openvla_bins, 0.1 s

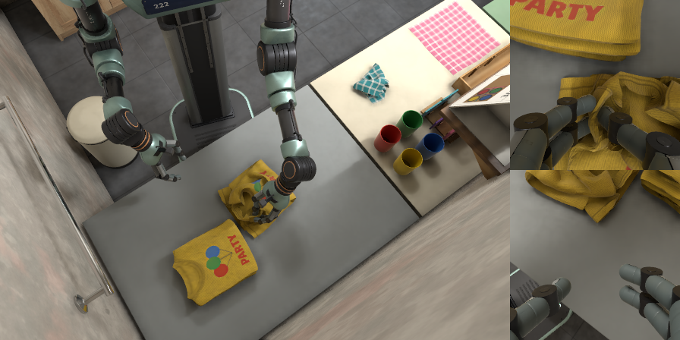R -232 -11 1143, 46 42 78, -30 90 -31, 45, tips 0 -31 146, 12 31 147, -12 31 147. L 11 139 1173, -46 60 65, -62 -74 25, 0, tips 0 10 147, 12 -7 148, -12 -6 148. Base. Camera 1197, 1 -33 -94

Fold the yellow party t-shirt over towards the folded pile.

132 131 128 129 126 118 82 128 129 128 128 127 128 128 127 128 128 128 128 128 128 128 0 128 128 128 128 128 128 128 128 128 128 128 128
